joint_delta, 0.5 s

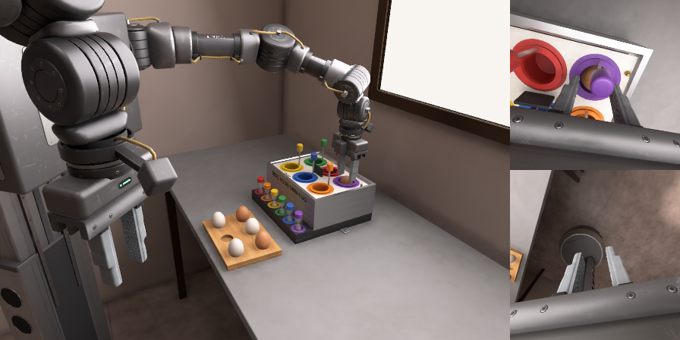R joints 134 43 -125 129 -68 22 -4, 420 -300 1186, 0 0 -100, -9 -100 0, 33. L joints 89 36 -123 49 -63 21 -29, 616 489 952, 0 0 -100, 68 -73 0, 46. Torso joints 856. Base. Camera 668 -573 1459, -28 86 -43, 95 30 -2

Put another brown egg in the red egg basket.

R500499500499500500500500 L602549539638403461563500 B500500500
